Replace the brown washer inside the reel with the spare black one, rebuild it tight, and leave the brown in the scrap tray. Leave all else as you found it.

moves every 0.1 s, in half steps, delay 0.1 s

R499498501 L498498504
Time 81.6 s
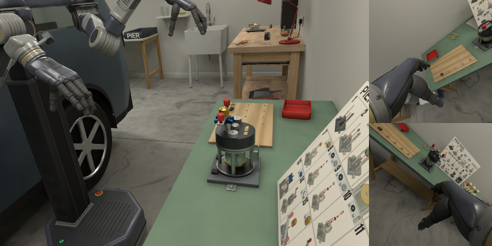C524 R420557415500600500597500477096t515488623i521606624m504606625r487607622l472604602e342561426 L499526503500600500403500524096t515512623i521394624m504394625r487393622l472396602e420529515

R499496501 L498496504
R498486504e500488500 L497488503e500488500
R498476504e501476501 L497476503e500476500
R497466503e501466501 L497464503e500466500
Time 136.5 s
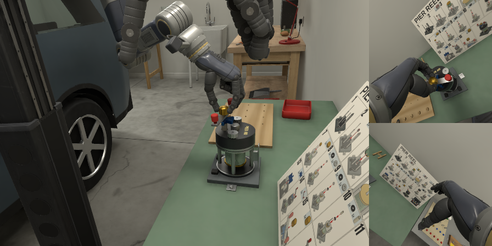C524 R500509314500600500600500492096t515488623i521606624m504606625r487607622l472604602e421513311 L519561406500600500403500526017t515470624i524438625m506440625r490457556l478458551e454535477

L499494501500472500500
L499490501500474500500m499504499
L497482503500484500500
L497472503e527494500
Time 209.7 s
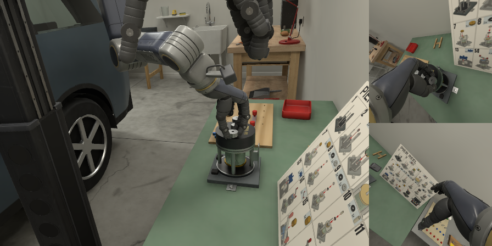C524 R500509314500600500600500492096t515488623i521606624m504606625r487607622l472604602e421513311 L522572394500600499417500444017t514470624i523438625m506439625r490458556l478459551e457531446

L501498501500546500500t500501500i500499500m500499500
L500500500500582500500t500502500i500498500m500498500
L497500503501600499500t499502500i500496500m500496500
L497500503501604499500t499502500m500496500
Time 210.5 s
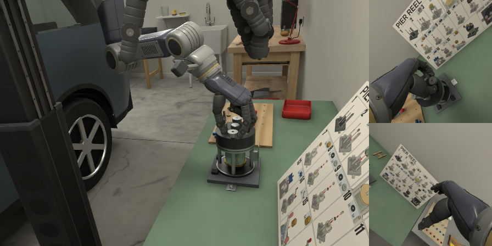C524 R500509314500600500600500492096t515488623i521606624m504606625r487607622l472604602e421513311 L522572394500600501412499547026t514474625i524433625m506434625r490458556l478459551e448536464

L499500501500598500500m500498500r500503504l501502506
L500500503500598500500i500499500r500501505
L499500501499600501500r500501504l500500503
L497500503500602503500r500499503l500500502
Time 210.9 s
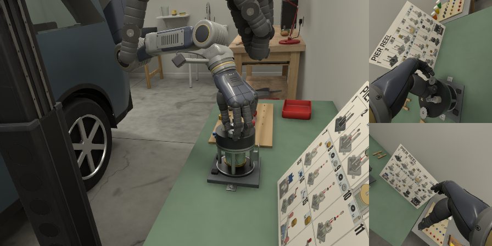C524 R500509314500600500600500492096t515488623i521606624m504606625r487607622l472604602e421513311 L522572394501600501466500594028t515475625i524432625m506432625r490460561l479460556e457535467

L497498503501604501500r500500502l500500502
L499498501500604500500r500500502
L497498503500602500500
L497498503500600500500e594428458
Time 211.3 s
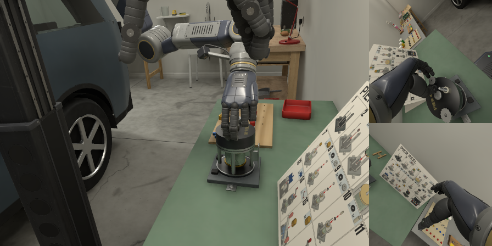C524 R500509314500600500600500492096t515488623i521606624m504606625r487607622l472604602e421513311 L522572394501600500549500587028t515475625i524432625m506431625r490460565l479460559e481524461

L497498503499572501500
L498498504499530501500
L497498503500506500500l500501501
hold
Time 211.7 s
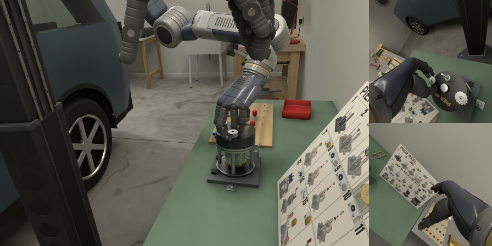C524 R500509313500600500600500492096t515488623i521606624m504606625r487607622l472604602e421513311 L522572394500600500581501559028t515475625i524432625m506431625r490460566l479460559e489516457

hold
hold
Lt500494500i500504500m500504500
hold
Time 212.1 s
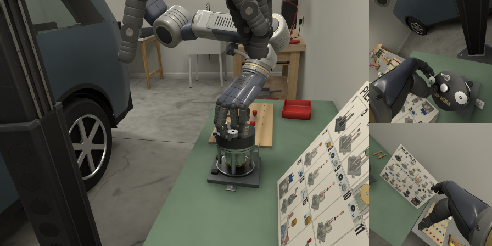C524 R500509314500600500600500492096t515488623i521606624m504606625r487607622l472604602e421513311 L522572394500600500581500559028t515475625i524432625m506431625r490460566l478461560e489516457

Lt500494500i500504500m500504500
Lt500500499i500505500m500504500
Li500501500m500504500
Li500499500m500504501
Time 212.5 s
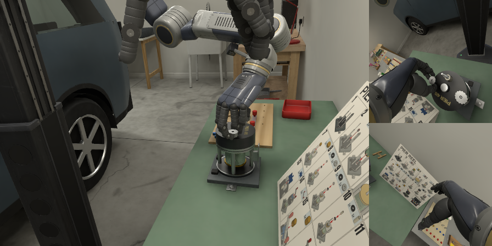C524 R500509314500600500600500492096t515488623i521606624m504606625r487607622l472604602e421513311 L523572394500600500580500559020t515472625i524437626m506437625r490460566l478461560e489516457

L497500503t500494499i499502499m500500499
Lt501488498i499505499m500502498r500500498l501499498
L498500504500488500500t501490498m500501498r500500497
L497498503500450500500i500504499m500502499l501500497
L496500501500414500500t501491498i499505499m500504499r500500497l501500497
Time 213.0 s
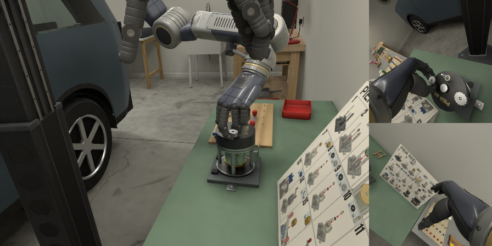C524 R500509314500600500600500492096t515488623i521606624m504606625r487607622l472604602e421513311 L523572394500600500575500566018t515470624i524437626m506437625r490460564l479461558e489517457

L497500503500400500500t502490497i499506498r500500497
L497498503500396500500t502488497m500505498r500500497l500500498
L496500501500396500500t503486497i499506498m500506498r500500497l500500498
L497500500499398499500t503486496i499507498l500500498
